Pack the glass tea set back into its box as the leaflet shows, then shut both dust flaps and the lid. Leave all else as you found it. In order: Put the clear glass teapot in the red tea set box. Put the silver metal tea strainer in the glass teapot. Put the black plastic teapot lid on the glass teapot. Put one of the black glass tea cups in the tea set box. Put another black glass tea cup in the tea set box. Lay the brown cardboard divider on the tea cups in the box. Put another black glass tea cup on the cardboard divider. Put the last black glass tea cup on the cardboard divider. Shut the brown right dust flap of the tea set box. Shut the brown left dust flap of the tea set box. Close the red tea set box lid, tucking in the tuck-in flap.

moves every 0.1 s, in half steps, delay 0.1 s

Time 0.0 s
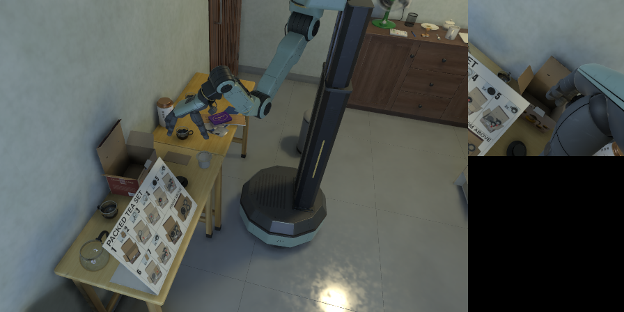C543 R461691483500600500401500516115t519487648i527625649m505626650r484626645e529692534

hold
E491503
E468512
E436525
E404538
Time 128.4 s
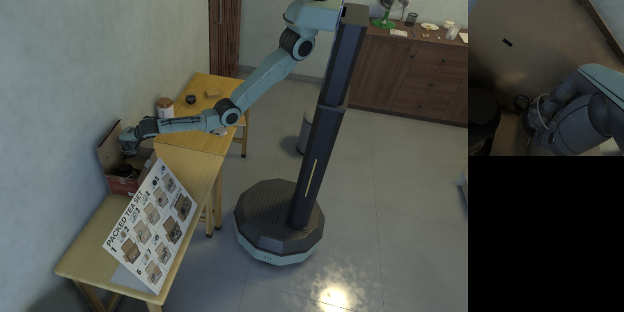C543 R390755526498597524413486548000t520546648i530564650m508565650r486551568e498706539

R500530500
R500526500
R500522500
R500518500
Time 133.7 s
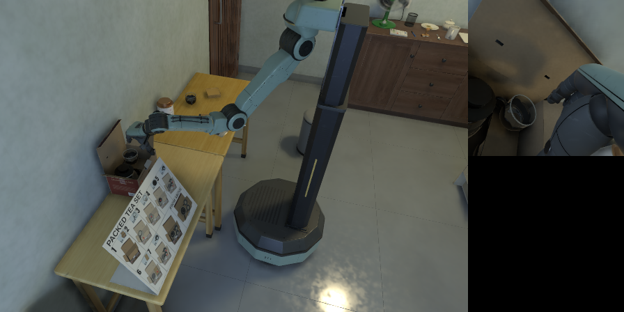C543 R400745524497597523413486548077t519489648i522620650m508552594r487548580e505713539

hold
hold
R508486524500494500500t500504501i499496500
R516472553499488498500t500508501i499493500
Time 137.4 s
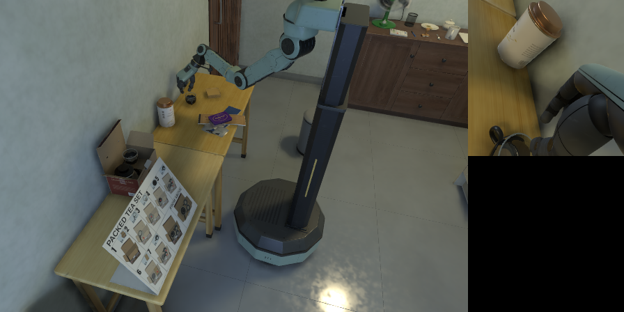C543 R435765676490598514417499445013t520533649i521579650m508553590r487549580e521713626

hold
hold
hold
R499520498
R499542498
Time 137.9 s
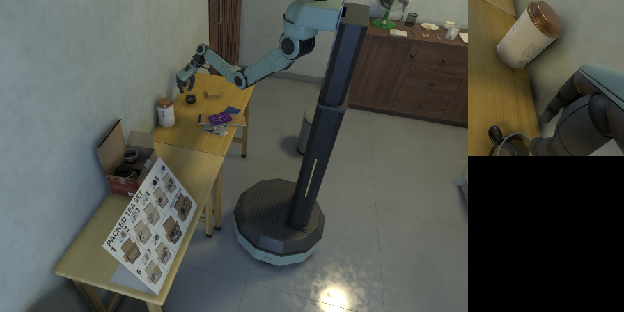C543 R435765676490598514417499445013t520533649i521579650m508553590r487549580e520713626

R500548500
R500544500
R500538500
R502530499
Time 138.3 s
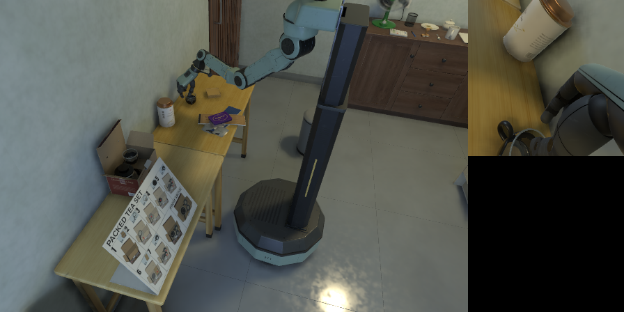C543 R434775676490599514417500445013t520534649i521579650m508553590r487549580e520713626

R500516500
hold
hold
Rt500502500i500499500
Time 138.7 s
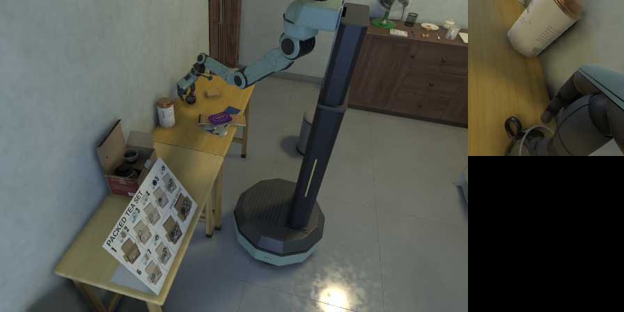C543 R434779676490598514417499445013t520534649i521579650m508553590r487549580e520713626

Rt499505500i500496500
Ri500496500
Rt500505500i500495500
Rt500505500i500495500
Ri500495500
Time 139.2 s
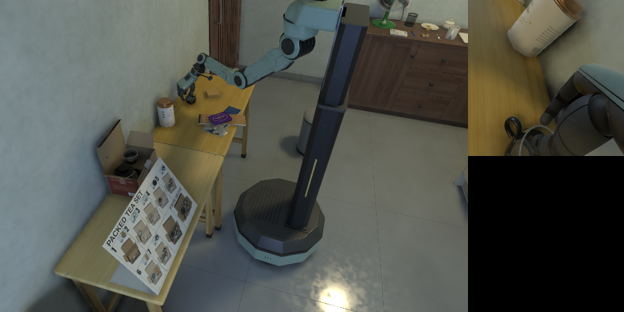C543 R434779676490598514417499445006t519539649i521574650m508553590r487549580e520713626

Rt500504500i501495500
Rt500505500i501495500
Ri501495500
Rt500505500i500495500
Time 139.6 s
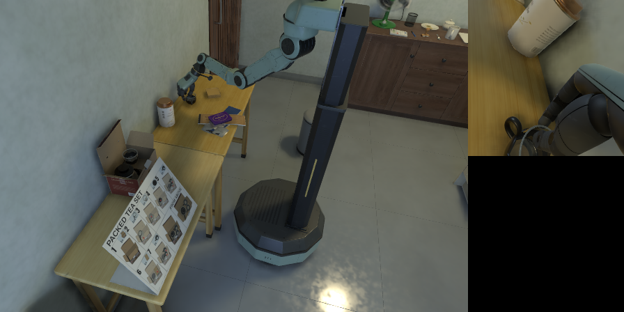C543 R434779676490598514417499445000t519544649i522568650m508553590r487549580e520713626

Rt500503500i500495500
Rt501510496i502490496m500500498r500500499
Rt503521492i504480491m500499496r500500496
Rt504529487i506473486
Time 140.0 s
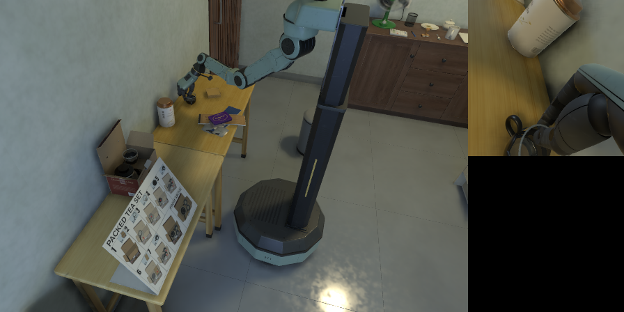C543 R434779676490598514417499445000t519546649i522564651m508553589r487549579e520713626

Rt503527488i504474487m500500496r500500496
R502494499t503528488i504474487m500500496r500500497
R500468497m500500496r500500497
R500442493t504527488m500500496r500501497
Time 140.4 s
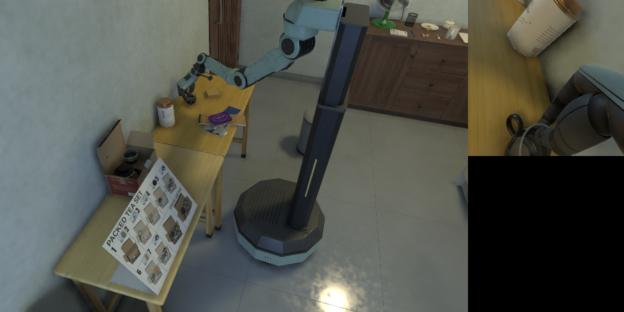C543 R434778676490598514417499445000t519548648i523563650m508552584r487549574e520713626

R499434468
R498440444499502498500m500500496r500501497
R498442430
R497438418500502500500m500501497r500501497
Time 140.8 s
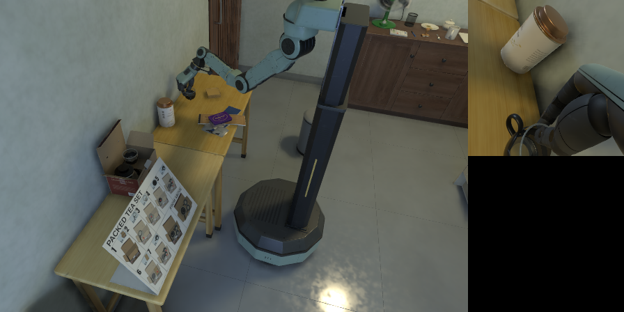C543 R434765670490598514416499445000t519548648i523563650m508552579r487550571e522718621

R496436406500502500500
R494436400499504498500
R491436397m500501499r500501499
R486440393499502498500
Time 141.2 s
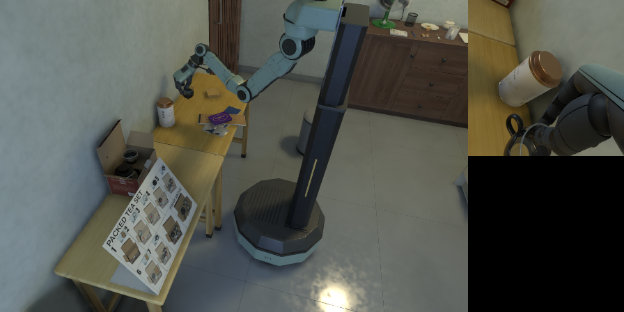C543 R434751650490598515415500447000t519548648i523563650m508553577r487551568e524725610

R482446391499504498500
R478452389497504500500
R474458387497504500500
R469466387499504498500
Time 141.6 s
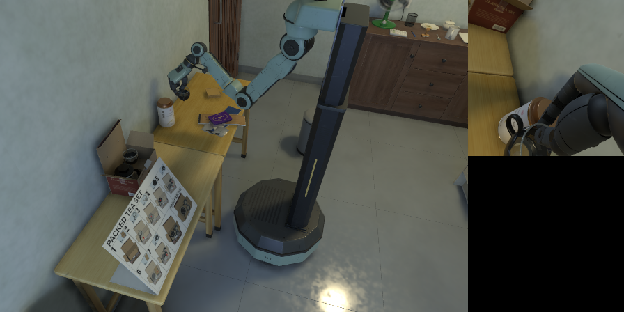C543 R430739626491598515413500450000t519548648i523563650m508554576r487552567e522727600

R465476384
R462484384500502500500
R463486386498504501500
R463486386498504501500
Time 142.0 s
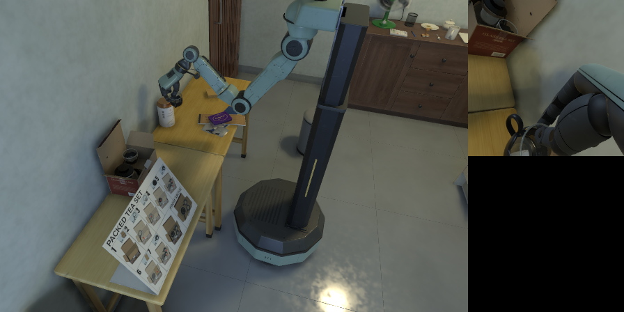C543 R423733600492598516412500452000t519548648i523563650m508554576r487552567e517727589

R460486385500504500500
R462486384500504500500
R463484386498504501500t505527488
R463484386498504501500
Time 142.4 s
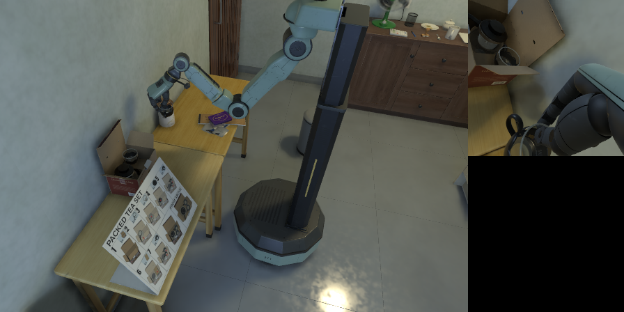C543 R415730574493598516410501455000t519548648i523563650m508554576r487552567e511725577

R463490386
R460502385500504500500
R458516389
R457534395500504503500
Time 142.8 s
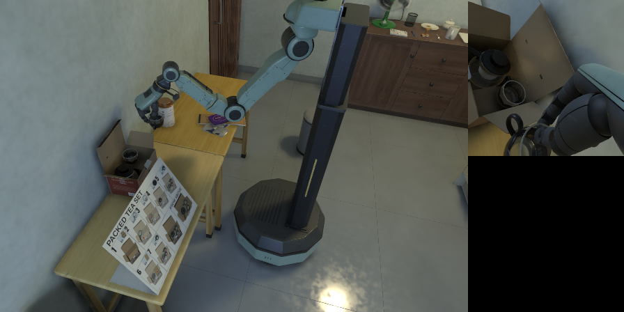C543 R406728548494599516409501458000t519548648i523563650m508554576r487552567e505720565

R459548404500504503500
R462556418
R468554437500502503500
R475542456
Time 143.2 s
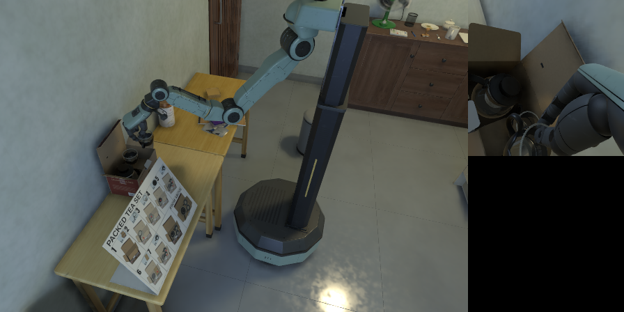C543 R397738526494598517408501461000t519548648i523563650m508554576r487552567e502716554

R485528473
R496514491497500502500
hold
hold
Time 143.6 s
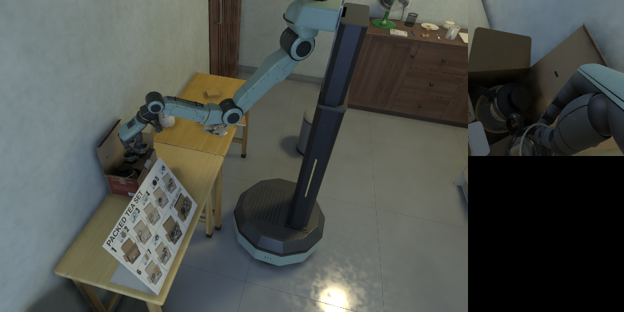C543 R394745519494598516408500462000t519548648i523563650m508554576r487552567e501714551

R500500503
hold
hold
R501516502500496503500
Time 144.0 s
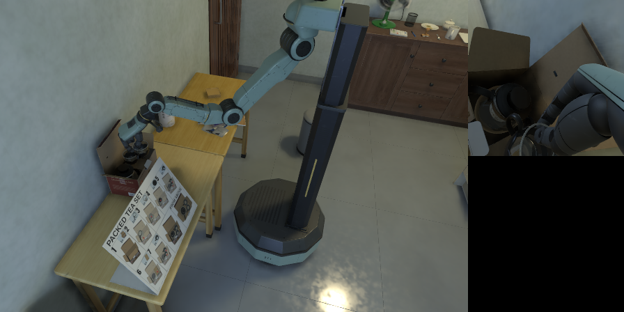C543 R393745519493599516408500462000t519548648i523563650m508554576r487552567e501715551

R504536502498492507500
R504546502496492505500
R501544502
R500542500
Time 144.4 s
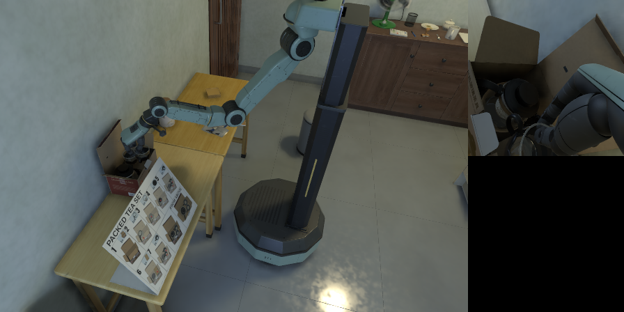C543 R394753520489598514410496457000t519548648i523563650m508554576r487552567e505718553

R500536500t506527488
R500530500
R500524500
R501522502
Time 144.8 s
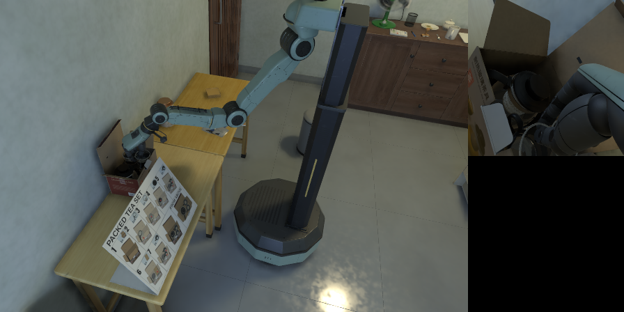C543 R394760520490599514410496457000t520548648i523563650m508554576r487552567e506719554

R501520502
R500514500
hold
hold
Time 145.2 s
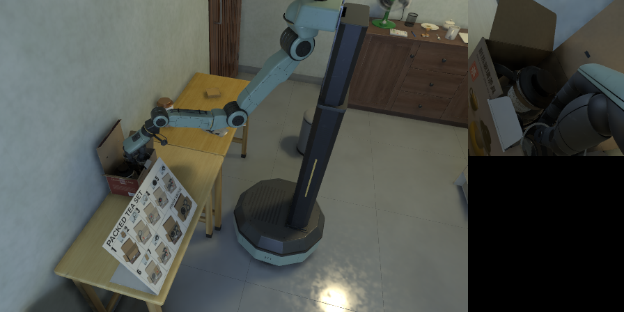C543 R394764520489599514410496457000t520548648i523563650m508554576r487552567e507720554

Rt505523491i504477490
Rt502510497i501490497
Rt500499500i501500500
Ri501500500
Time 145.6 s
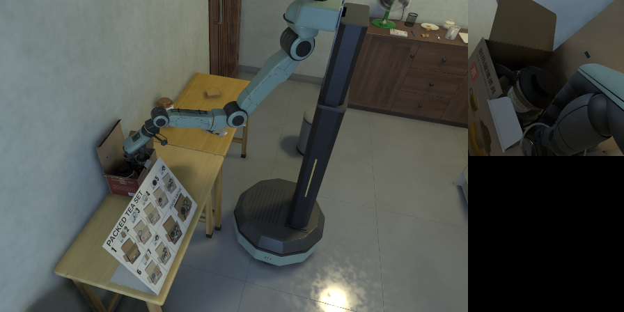C543 R394764520489598514410496457000t519547648i522564650m508554576r487552567e507720554

Ri500500499
Rt501500499i500500499
Rt501498499i500502499
Rt501494500i499506500m500500502r500499502
Rt500493500i498507500m500499506r500499506
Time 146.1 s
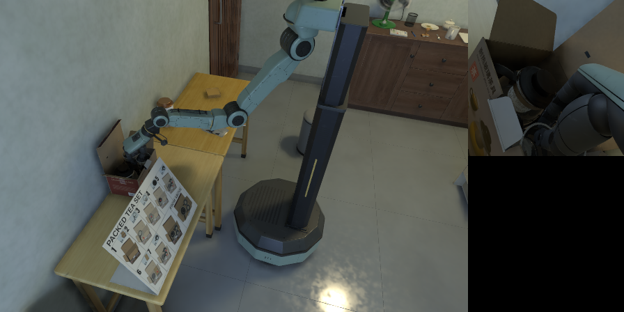C543 R394764520489599514410496457000t519545648i523566650m508554576r487552567e507720554

Rt500496501m500496507r500499506
Ri500502501m500500506r500499507
Rm500501505r500499506
Ri500499500m500501505r500498505
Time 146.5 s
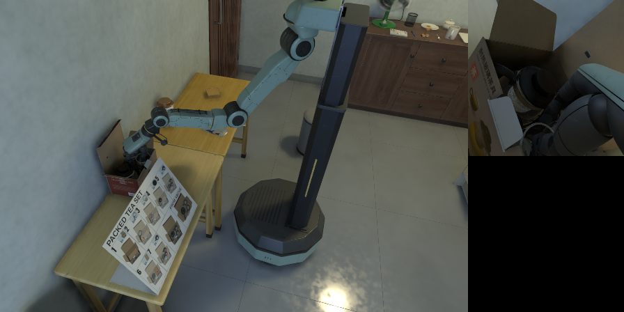C543 R394764520489599514410496457004t519539649i521573650m508551583r487550574e507720554

Rm500499504r500499503
Rm500500503
R500498500m500500502
R500478500
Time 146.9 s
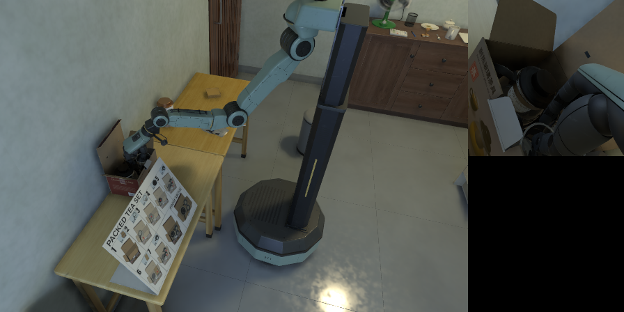C543 R394764520489599514410496457003t520540649i521572650m508552589r487548579e507720554

R502454499
R510448503496506501500
R522458506494512502500
R532474509491516502500
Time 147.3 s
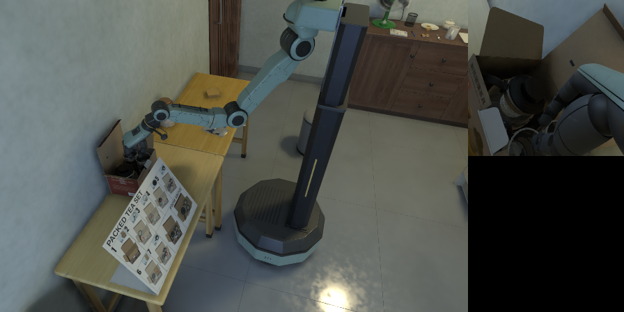C543 R395755520489599512408494460003t520540649i521572650m508552589r487548579e507720554

R538488507487520502500
R540496508487522502500
R539496509488522504500
R538496507488520504500
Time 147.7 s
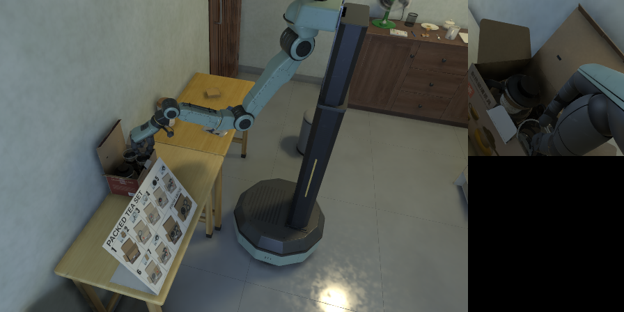C543 R403752522488599504404489476003t520540649i521572650m508552589r487548579e515726556

R536502508488518501500
R525512507493514500500
R512524503
R506530501
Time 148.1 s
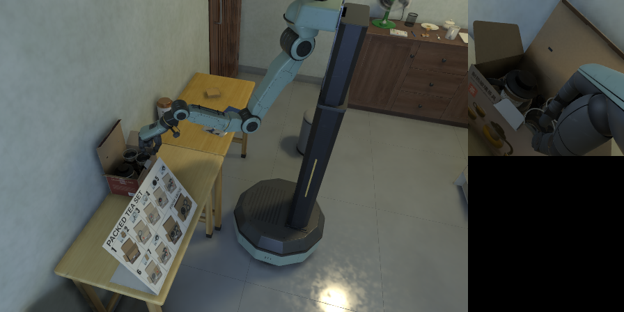C543 R410753523486599498402486488003t520540649i521572650m508552589r487548579e523731558

R503530498500500500500
R507520500
R511506502
R514498502
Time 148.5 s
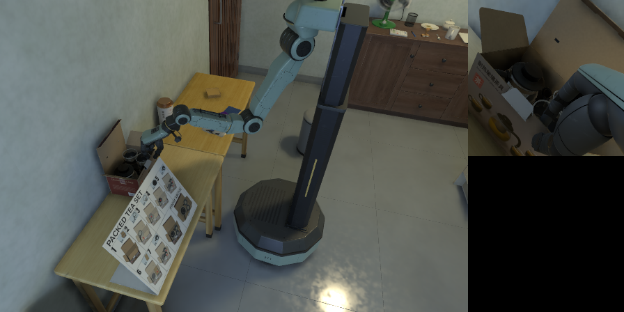C543 R411759523486599499402486489003t520540649i521572650m508552589r487548579e526732558

R514498502
R514500505
R514500505
R514500505
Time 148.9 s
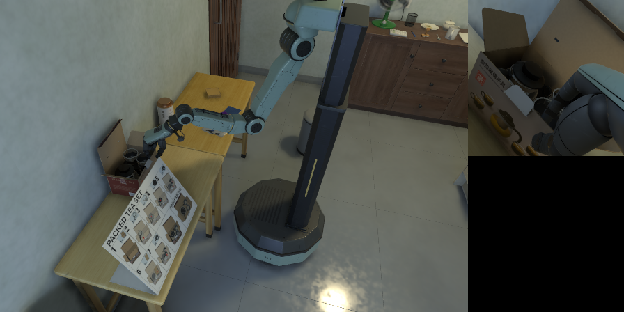C543 R414758524486599499402486489005t520540649i521575651m508552590r487548579e528733559

R514502505i501496499
R510502503
Ri501495499
Ri500495499
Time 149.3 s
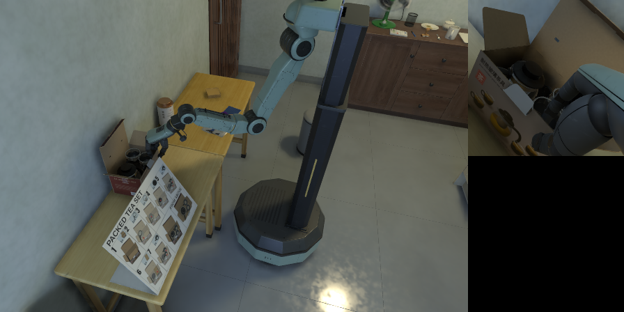C543 R416759524486599498402485489005t520540649i521574651m508552590r487548579e530734560

hold
Ri500495499
R506500501i501495499
R510500503i501494499
R511500504
R510500503
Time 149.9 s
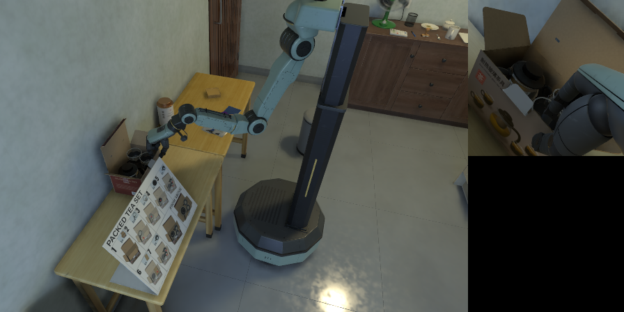C543 R417759525486599499402486489004t520540649i521572651m508552590r487548579e531735560

R507500502
Ri500496498
hold
Ri500497499
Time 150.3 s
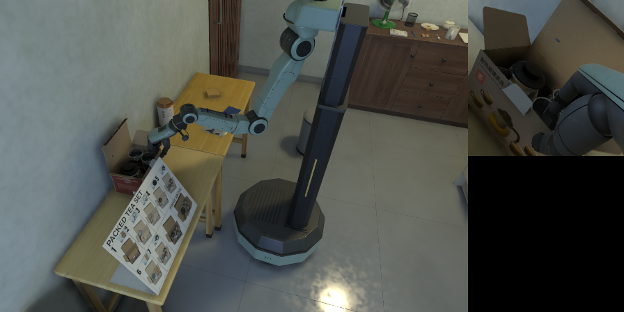C543 R418759525486599499402486489003t520540649i521571650m508552590r487548579e532735560

Ri500498499
R500498500
R497486500i500498499
R494470502i500499500
R493452515499504498500i499500500
